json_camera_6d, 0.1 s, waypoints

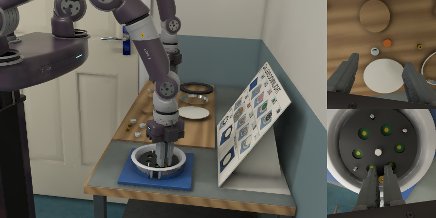R 2 145 1025, -4 93 36, 90 -13 43, 12. L 19 -107 1430, -3 94 35, 45 -30 84, 72. Base. Camera 553, 4 -93 -36
{"right": {"position": [0.002, 0.145, 1.025], "rotation": [-0.443, -0.339, 0.830, 0.896, -0.128, 0.425], "gripper": 0.012}, "left": {"position": [0.019, -0.107, 1.430], "rotation": [-0.893, -0.185, 0.409, 0.448, -0.298, 0.843], "gripper": 0.072}, "base": [0.000, 0.000, 0.000]}

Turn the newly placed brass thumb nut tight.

{"right": {"position": [0.002, 0.145, 1.025], "rotation": [-0.439, -0.340, 0.832, 0.898, -0.125, 0.423], "gripper": 0.007}, "left": {"position": [0.019, -0.107, 1.432], "rotation": [-0.890, -0.188, 0.416, 0.455, -0.296, 0.840], "gripper": 0.072}, "base": [0.000, -0.001, -0.001]}
